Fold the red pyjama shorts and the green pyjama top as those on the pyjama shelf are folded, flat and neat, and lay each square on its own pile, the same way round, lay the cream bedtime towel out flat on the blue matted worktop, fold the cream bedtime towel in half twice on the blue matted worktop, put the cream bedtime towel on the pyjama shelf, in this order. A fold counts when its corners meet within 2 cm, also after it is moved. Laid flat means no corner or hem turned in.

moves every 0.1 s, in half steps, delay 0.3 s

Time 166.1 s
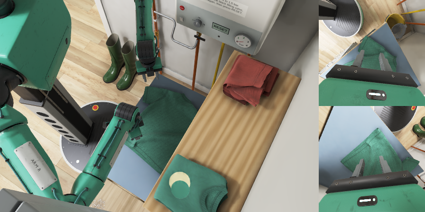C566 R460780343500600500464500593046e422709260 L476786411502600492598500519046e463730507

Le454558483
Le466542486
hold
hold
R471522508498486499500 L485514486501508498497
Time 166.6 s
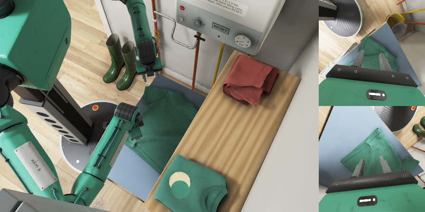C566 R460780343500600500464500593046e422709260 L476786411502600492598500519046e453742505

R443546516497472498500e497518505 L472528473504518498496
R433554519497466498500 L466534469506524499500
R440548516498464496500 L468532472506524499500
R448546514497464498500 L475534477507524497500
R458542514497466498500 L480534483507524497500
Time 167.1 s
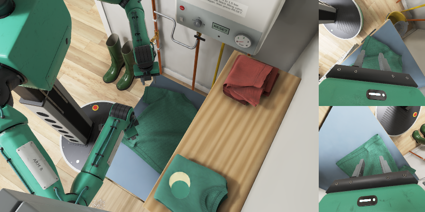C566 R453787345501600499452501588046e422711260 L473790407502600494599499510042e451746501

R472538511498466499500 L486532489506524499500
R482534505498468499500 L492532495504522498497
R492532502498480499500 L495532497
R494528501 L496530500501504498500
R496524502 L497530501
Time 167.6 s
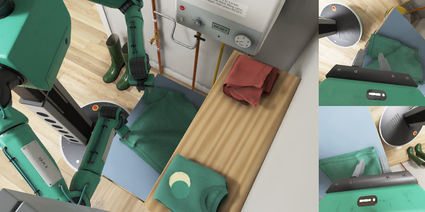C566 R443799348503600497427504568046e421717263 L468799402503600499599497488042e452748495

R497520501 L499528502500500500500
R499512502e505500503 L499518502
hold
hold
hold
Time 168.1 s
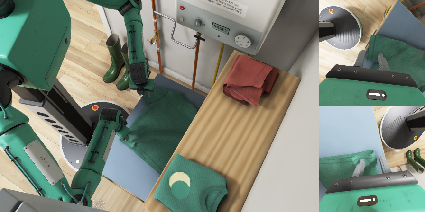C566 R442806348504600497423505564046e421720265 L467807402504600500599496484039e451750494

hold
hold
R500498500
L499498502
hold
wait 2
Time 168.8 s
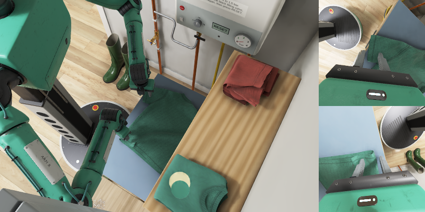C566 R442806348504600497423505564046e422720265 L467808402504600500599496484039e451750494

R497506501 L497504501
R497514501 L497512501
R497516501 L497516501
R497516501 L499514502
R497516501 L499512502
R499516502 L499512502
R499510502 L497508501
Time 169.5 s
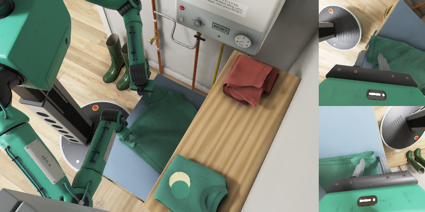C566 R442808348504600497423505564046e421721265 L467810402504600500599496484039e450751494

hold
hold
R501500498498500499495 L502504501500500500496
R505500496498500499489 L504504500500500500491
R507500493499500497500 L507504500499500497500
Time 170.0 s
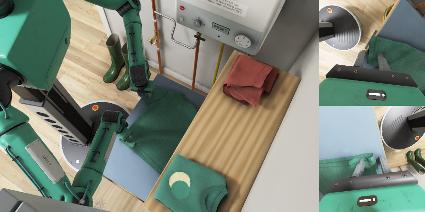C566 R442812348504600497423505564046e421722266 L468812402504600499599496484039e450751494

R507500493499500497494 L506504499499500497494
R507500493 L507504500
R506500494497500498494 L507504500501500498495
R506500494 L510504499499500497500
R504500498498500499494 L507504500499500497496
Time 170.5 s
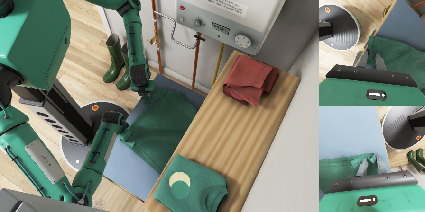C566 R443812347505600496423506564028e421722266 L469812402506600499599494484024e450751494

R505500496499500497500 L507504500499500497500
R504500498498500496494 L504504500499500497496
R502500497 L504504500499500497500
R501500498498500499497 L502504501499500497497
L502506501500500496500
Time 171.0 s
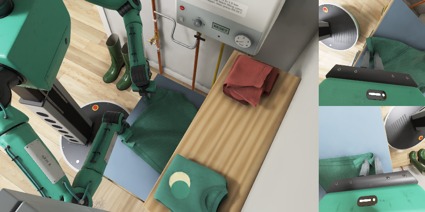C566 R445811346507600495424509564011e421722266 L471812401508600499598492484010e450751493

R501500498499500497495 L502506501
R501500498498500496500 L502506501499500497500
hold
hold
hold
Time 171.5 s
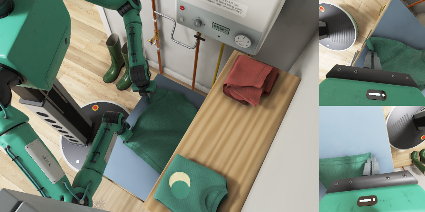C566 R446811345509599493424511564003e421722266 L471812401511599499598489484004e450751493

hold
R501490498502500504500 L503484499502504501500
R501482498504500505500 L507462497504510505500
R501478498506500506500 L510450492506514506495
R501478498507500507500 L512450489507516507500
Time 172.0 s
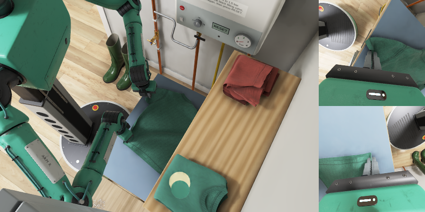C566 R446811345509599493424512564003e421722266 L471811401511599498598489483004e450751494

R502480497510500511500 L515454484508520510500
R505482496510500514500 L520456480509524513500
R507486493512500515500e502476489 L527464477510526514500
R507486493512500515500 L531470474510528514500
R506488494510500514500 L528476478511526512500
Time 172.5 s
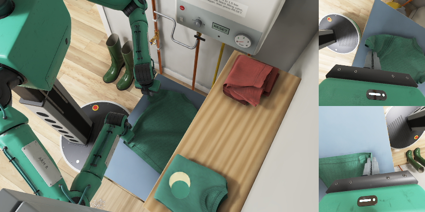C566 R447806344501600499423501564003e420718263 L475799398505600503595497468003e457746489

R505490496511500512500 L526480478510524511500
R505492496510500511500 L523486479508522510500
R506492494510500511500 L525488480508522510500
R505494496509500513500 L525490480510524511500
R505496496510500514500 L525492480510524511500
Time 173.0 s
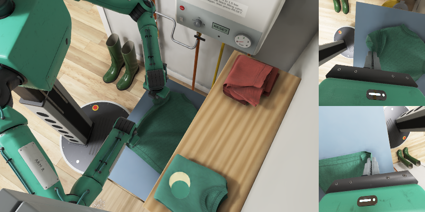C566 R449803342488599511424484563003e419712259 L484793391494599514583512446003e469740475

R505498496511500512500 L525496480510522511500
R506498494510500511500 L523498482508522510500
R503498495510500511500 L522502481508524510500e522470450
R505498496510500511500 L523502482508524510500e528458449
R505500496509500513500 L526502481510522511500e521464445
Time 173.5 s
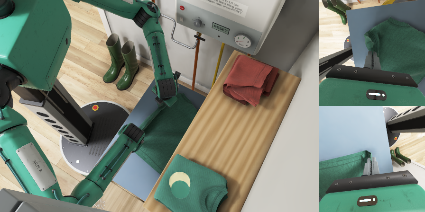C566 R451802341477595520427470561003e419712259 L491792385488596524568526431003e474735462

R505500496509500513500 L527506479509522513500
R506500494510500511500 L528512478508522510500
R506500494510500511500 L527516477506522509500
R505504496510500511500 L526522478506522509500
R504506498508500510500 L525526480508520510500
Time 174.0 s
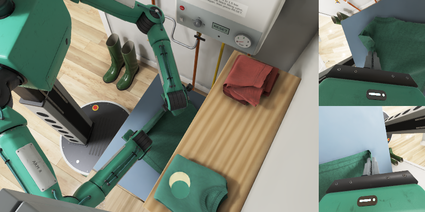C566 R453802339467591527430458558003e418712259 L497793380484593534550537422003e478728451

R504506498506500509500 L519530486506514506500
R503506499504500505500 L514530490503510502500
R502508501502500504500 L509534496503508502500
R499508502 L507532497501506503500
R499504502502500501500 L501520498500504500500
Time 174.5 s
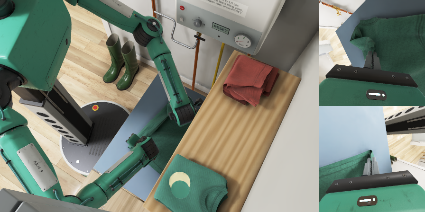C566 R455804338460585534434447554003e419714260 L504801374484589542534545418003e476726434

R499500502 L499506502500502500500
L498498503
hold
hold
hold
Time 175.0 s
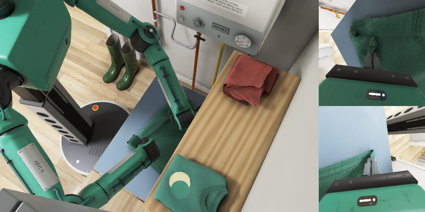C566 R455805338458584535435446553003e419716261 L505807373484588544530547417003e473727427

hold
R498498503
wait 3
R499498502500500500510 L498498503500500500510
R499498502500500500508e510496504 L498498503500500500508
hold
R498498503
hold
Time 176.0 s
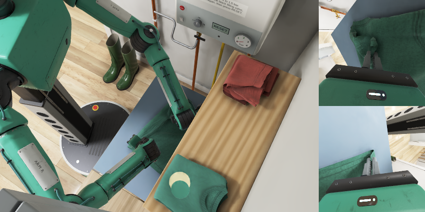C566 R455805338458584535435446553010e419715261 L505807373484588544530547417011e473727427

hold
R499498502500500500511 L496498502500500500511
hold
hold
hold
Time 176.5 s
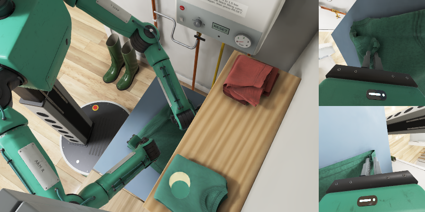C566 R455805338458584535435446553011e419715261 L505806373484588544530547417011e473727427

R500500500494500494500 L501500498492500497500
R505504496488500485500 L505502492483498494500
R512506493482500479500 L509502487475496491500
R516508489481500478503 L510500480471496489503
R519508486480500475500 L511500479470494488500
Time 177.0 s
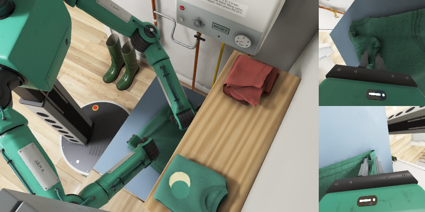C566 R455806337461586533434449555022e420715261 L506807372485590541531544416022e473727428

R518504483478500474500 L511500476470494488500
R521500482477500473497 L510500478473494487500
R523500482477500473500 L511498479473492487500e503504533
R526498481480500475504 L515494484474492488500
R530492479486500481500 L517492487476494489503
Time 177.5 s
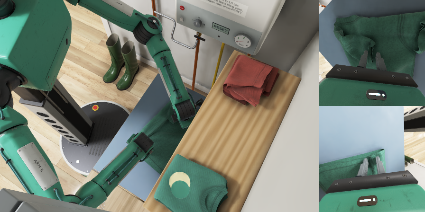C566 R460808333481597516425475562025e420712260 L509807366494599516538517409025e475730439

R531484474489500488503 L519486489478494490506
R533478471490500489500e506478494 L520478487480492490500
R534472469490500489504 L522472488480492490503
R538466467490500489500 L523468491480492490500
R531470474494500491500 L517472496484494492500
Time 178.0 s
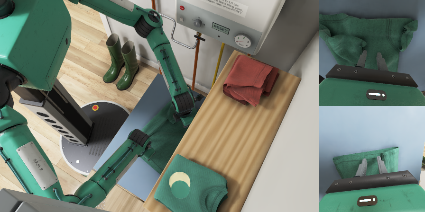C566 R469806326500600501423499564032e421708259 L515804361505600492546491412031e476731450

R514484490 L507484500
hold
hold
R499498502
R511498490497500498506 L513502494497494498500
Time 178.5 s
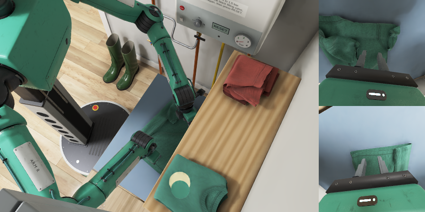C566 R475800320506600496423507564036e421704257 L518799360510598482548479415034e477731455

R533500471496500495500 L542506479492484495500
R545502460494500494504 L555510469489476491497
R545504460493500493500 L555514466486474489500
R538510467498500496500 L545518470491476492500
R531520474503500502500 L535522475498482499500
R520518484504500505500 L520516480502488501500
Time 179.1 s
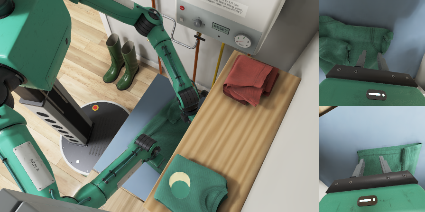C566 R481801315508599494424510564046e421704257 L526801356515596479556474422031e476731449

R507508493502500504500
R500500500
hold
L498498503
L499498502
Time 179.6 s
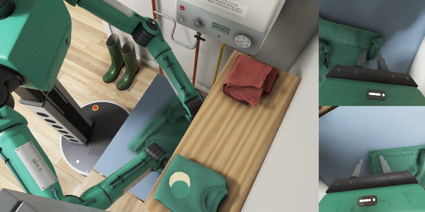C566 R489805309507600495423509564046e422705259 L534806349520596479566471431031e474731438

R499498502
R499502502 L499500502502500501500
R500510504502500504500e511502509 L500506504503500502500
R500518504504500505500 L500508504503500502500
R501518503504500505500 L498510506502500504500
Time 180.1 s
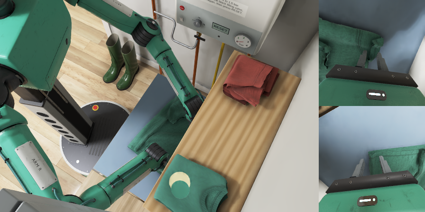C566 R488805309507600495423509564046e422705259 L534806349521596479566470431031e474731438

R499520502504500505500 L500512504502500504500
R501518503502500504500 L500512504503500502500
R498514503503500502500 L498508503503500502500
R498504503502500501500 L498502503502500501497
R498504503 L498498503
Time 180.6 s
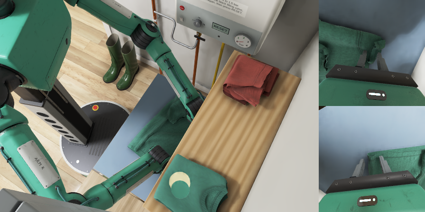C566 R489810309503600498423504564046e424707261 L535809350518597481567474430031e473730434

hold
hold
hold
hold
L498498503500500500503
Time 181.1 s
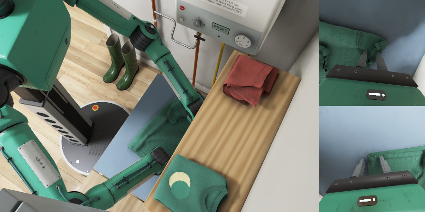C566 R489811309501600499423501564045e424708261 L535810350517597483567476430028e472730432

L498498503500500500503
L500498504
L500498504500500500497
hold
hold
hold
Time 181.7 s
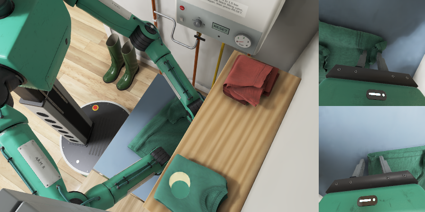C566 R489811309501600499423501564045e424708261 L535810350517597483567476430027e472730432

hold
R494504506500500500495 L499498502498500499497
R493504507500500500489 L499500502498500499494
R489504510 L499500502500500500500
R493504507500500500493 L500500500500500500496
R490504508
R491502506500500500495 L499500502500500500497
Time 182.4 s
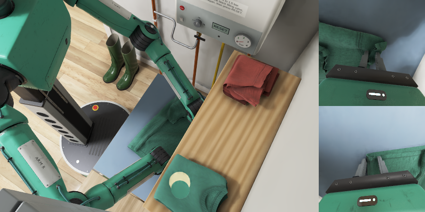C566 R488811310501600500423501564034e424708261 L535810350517597483567476430022e472730432

R490502508 L499500502
R493504507500500500494 L500500500500500500496
R490502508
R493502507500500500495 L500498500498500499497
R493502507 L501500503
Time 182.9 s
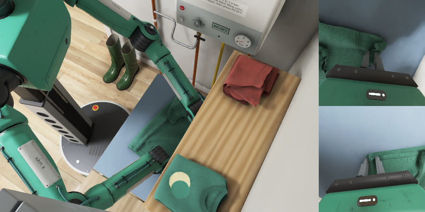C566 R487811311500600500423500564016e424708261 L535810349517597483567476430011e472730431

R494502506502500501497 L500500504500500500497
hold
R495502504502500501495
L499500502
R495502504
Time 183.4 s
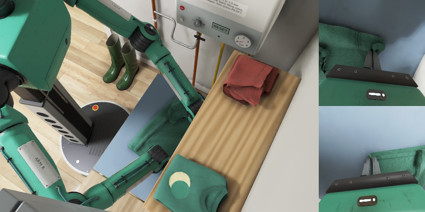C566 R486811312500600501423499564006e424709261 L536811349517597483567476430003e472730430

R495502504499500502500 L498498503500500500490
hold
hold
hold
R495496504496500495500 L495480504496490495500
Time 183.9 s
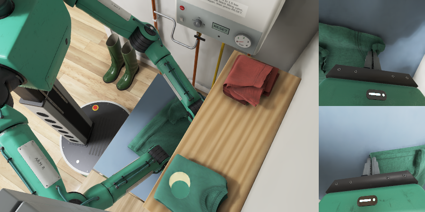C566 R486811312499600501423498564003e424709261 L536811349517597483567476430002e472730430

R494488506494500491500 L493460507493482488500
R494484506492500490500 L489452510491480487500
R494482506492500490500 L485454512493480488500
R494484506490500489500e504490498 L481456514494482491500e511498542
R492484505490500489500 L478460517495486492500
R491486506490500489500 L475464520494488494500
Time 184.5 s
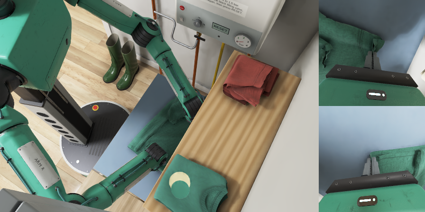C566 R485809312504600497423506564003e423707260 L534803350526595481573468440002e474731441

R493486507490500489500 L471468524494488494500
R491488511492500490500 L467472526495488492500
R491488511492500490500 L466476528497490493500
R489490510490500489500 L463484529498492496500
R489492510490500489500 L462488530498492496500
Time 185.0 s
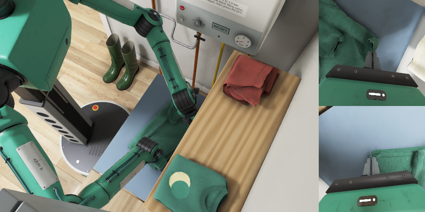C566 R484806313513599489424517563003e422706259 L529794354534592480577461450002e476732451

R489494510490500489500 L462494530496490495500
R489494510492498490500 L465500530496490495500
R489496510492498490500 L465506530496490495500
R491496511490500489500 L464506527496492495500
R491498511490500489500 L466512528498492496500
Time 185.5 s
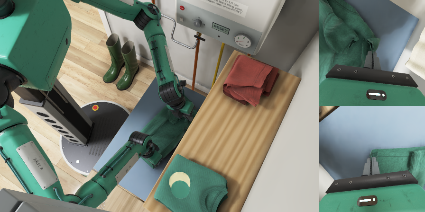C566 R481804316523595481427530561003e422707259 L519790362541589481579455459002e473736464

R490500508490500489500 L469516526498494496500
R491502506490500489500 L473522523498494496500
R493502507492500490500e510508511 L477524518498494496500
R494502506492500490500 L480528516498494496500
R495502504490500489500 L485530512
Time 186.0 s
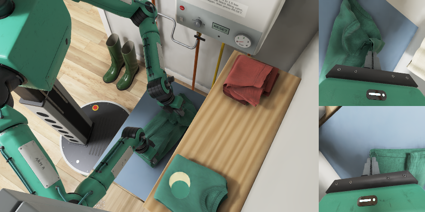C566 R479804317532591473430542558003e422710261 L510794369545587482580451466002e468741471

R495504504490500489500 L487534509498496499500
R498504503492500490500 L491532506
L494518506
R497500501498500496500 L498506503
hold
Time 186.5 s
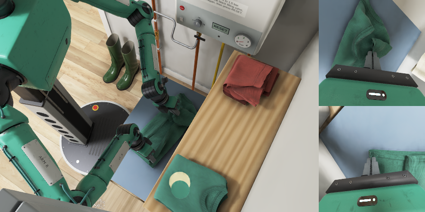C566 R478805318540586467434552555003e423713262 L506802372548586482580449470002e465745473

hold
hold
hold
hold
L498498499
hold
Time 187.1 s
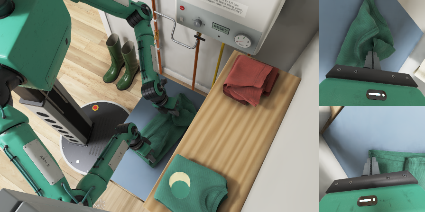C566 R478806318542584465436555554003e423714263 L506804372548586482581449470002e464746473

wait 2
L489496502499492497500
L480496502499484497500
L477496499499480497500
R498498503500500500500 L478496498499480497500
R499498502 L477496499499480497500
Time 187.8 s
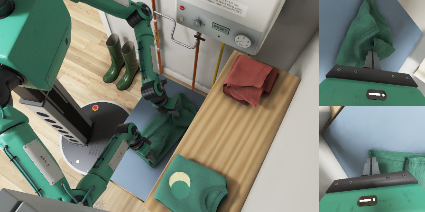C566 R478806318542584465436555554003e423714263 L505804372549586484581448473002e462747472

R499498502 L478496500499482497500e493508481
L478496500499482497500
L479496499499482497500
L486498500499488497500
hold
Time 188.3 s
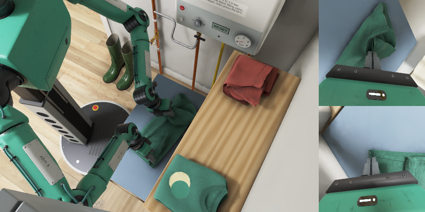C566 R478805318542584466436555554003e423714263 L499803371553584492584446488002e459750467

hold
hold
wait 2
R499498502500500500510 L499498502500500500510
R499498502500500500508 L499498502500500500507
hold
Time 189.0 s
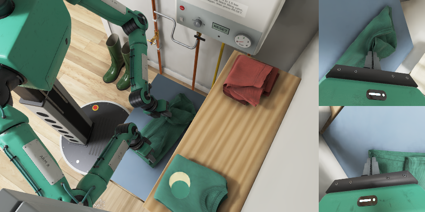C566 R478806318542584466436554554003e423714263 L497803371555584496583445494002e458752466

hold
R496498502500500500511 L498498503500500500507
hold
R499498502
hold
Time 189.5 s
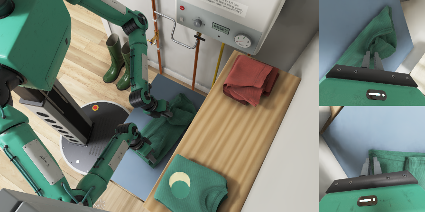C566 R478806318542584466436554554011e423714263 L497803371554584496584445494012e458751466

R498498503502500504500 L497500501500500504500
R491502506509500513500 L492502502500500514500
R486506510516500520503 L485502502500500522503
R483508515519500522500 L479502503501500524500
R478508519521500523500 L477502502503500525500
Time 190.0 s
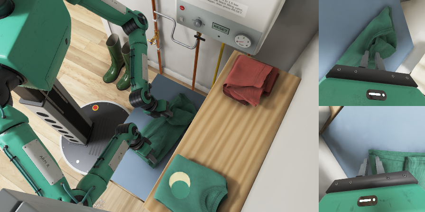C566 R478806319540586467434552555022e423713263 L497804371552585496585448494019e458751466

R474504522520500525500 L476500504502500527500
R474500522520500525500e503486495 L478496505503500528500
R478500519522500526500 L482496505503500528500
R483496513518496523500 L488492504501498524500
R490488505512488515500 L495486504500492519500
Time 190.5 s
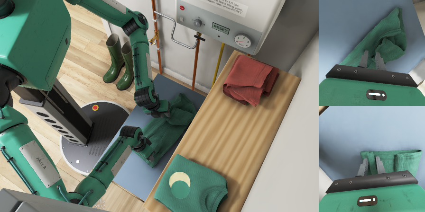C566 R473808322523596482426529561025e422711261 L492804371533594497594467493022e459751465

R494478498505480508503 L498478506500488514500
R494466494504478505500 L504468509500488514500
R495452490504476505500 L509458513500488512500
R495442485501476506500 L514450516500488512500
R497446486501480506500 L514454516501488510500
